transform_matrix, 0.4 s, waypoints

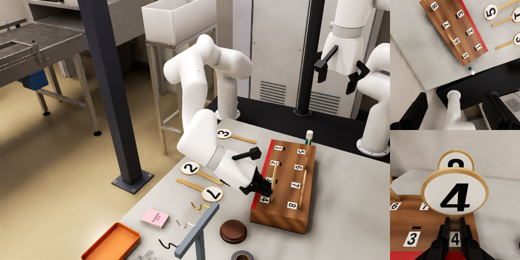R 656 55 928, -13 88 -46, 99 15 0, 17. L 383 170 1158, 1 -2 -100, -43 -90 1, 89. Camera 1354 257 1628, -71 -43 -56, -48 87 -6
right matrix: -0.070 0.989 -0.133 0.656 0.456 0.150 0.877 0.055 0.887 0.001 -0.461 0.928; gripper: 0.017
left matrix: 0.901 -0.434 0.006 0.383 -0.434 -0.901 -0.018 0.170 0.014 0.013 -1.000 1.158; gripper: 0.089

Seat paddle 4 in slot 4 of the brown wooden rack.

right matrix: -0.071 0.989 -0.132 0.656 0.456 0.149 0.877 0.055 0.887 0.002 -0.462 0.923; gripper: 0.000
left matrix: 0.901 -0.434 0.006 0.383 -0.434 -0.901 -0.018 0.170 0.013 0.013 -1.000 1.158
